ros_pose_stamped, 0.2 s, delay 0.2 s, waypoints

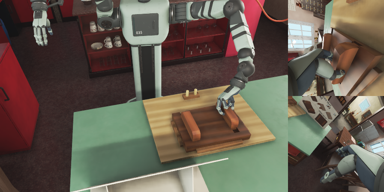R 371 -441 357, 0 0 -100, 100 0 0, 81, tips 13 -10 103, 18 89 104, 3 90 105, -11 90 102. L 613 339 75, 49 10 -87, -19 98 0, 27, tips 13 -19 104, 20 -58 105, 6 -58 105, -8 -36 47. Base. Camera 1311 -8 798, -76 -2 -65, 2 100 -5
right_pose: {position: {x: 0.3710, y: -0.4408, z: 0.3573}, orientation: {x: -0.707, y: -0.707, z: 0.001, w: 0.001}}
right_gripper: {position: 0.0806}
right_thumb: {thumb_x: 0.0125, thumb_y: -0.0103, thumb_z: 0.1033}
right_index: {index_x: 0.0178, index_y: 0.0890, index_z: 0.1043}
right_middle: {middle_x: 0.0033, middle_y: 0.0896, middle_z: 0.1053}
right_ring: {ring_x: -0.0105, ring_y: 0.0899, ring_z: 0.1022}
left_pose: {position: {x: 0.6129, y: 0.3386, z: 0.0749}, orientation: {x: -0.094, y: 0.962, z: 0.025, w: 0.256}}
left_gripper: {position: 0.0266}
left_thumb: {thumb_x: 0.0128, thumb_y: -0.0188, thumb_z: 0.1044}
left_index: {index_x: 0.0204, index_y: -0.0578, index_z: 0.1052}
left_middle: {middle_x: 0.0057, middle_y: -0.0582, middle_z: 0.1052}
left_ring: {ring_x: -0.0082, ring_y: -0.0358, ring_z: 0.0472}
base: {forward: 0.0000, left: 0.0000, turn_left: 0.000}

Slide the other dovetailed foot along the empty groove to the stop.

right_pose: {position: {x: 0.3703, y: -0.4413, z: 0.3574}, orientation: {x: -0.707, y: -0.707, z: 0.000, w: 0.001}}
left_pose: {position: {x: 0.6335, y: 0.3421, z: 0.0753}, orientation: {x: -0.089, y: 0.963, z: 0.019, w: 0.252}}
left_gripper: {position: 0.0123}
left_thumb: {thumb_x: 0.0149, thumb_y: -0.0403, thumb_z: 0.0974}
left_index: {index_x: 0.0188, index_y: -0.0463, index_z: 0.1021}
left_middle: {middle_x: 0.0046, middle_y: -0.0474, middle_z: 0.1008}
left_ring: {ring_x: -0.0081, ring_y: -0.0350, ring_z: 0.0479}
base: {forward: 0.0000, left: -0.0001, turn_left: 0.000}
